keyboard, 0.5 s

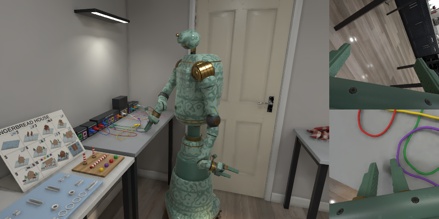R -135 543 1442, -54 82 -16, -27 1 96, 22. L 446 746 1171, 94 32 -14, 14 -72 -68, 110. Base. Camera 1437, 0 26 97, 100 -1 0

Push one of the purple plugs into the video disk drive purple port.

R> a3 r40 w4 e5 j1 z10
